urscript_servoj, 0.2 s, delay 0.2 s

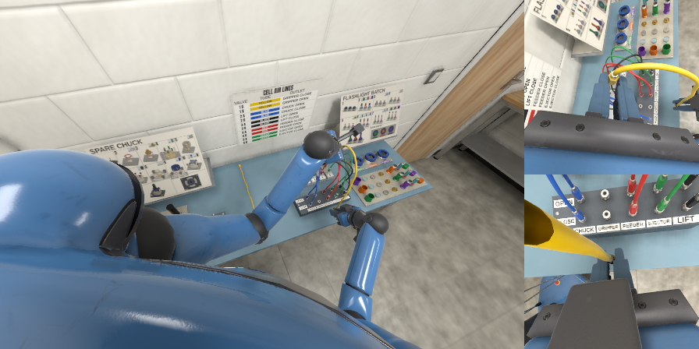R joints 6 -1 104 27 -80 -50, 521 -162 971, 41 40 -82, 71 -71 1, 11. L joints -29 27 116 -3 -92 146, 605 -62 1271, 71 -33 -62, -67 -57 -47, 12. Torso joints 818. Base. Head 22 55. Camera 97 27 1733, 53 21 -82, 37 -93 0
servoj([0.1034, -0.0105, 1.8068, 0.4660, -1.3924, -0.8802]) # right
rq_move(225) # right
servoj([-0.5087, 0.4797, 2.0231, -0.0602, -1.6041, 2.5436]) # left
rq_move(221) # left
set_torso([0.818])
set_base([0.000, 0.000, 0.0000])
set_head([0.3832, 0.9591])

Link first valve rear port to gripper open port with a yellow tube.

servoj([0.0647, 0.0202, 1.7705, 0.4510, -1.3710, -0.8482]) # right
rq_move(254) # right
servoj([-0.3906, 0.4056, 1.9767, 0.0880, -1.5305, 2.5216]) # left
rq_move(254) # left
set_base([0.000, 0.000, -0.0001])
set_head([0.3820, 0.9593])
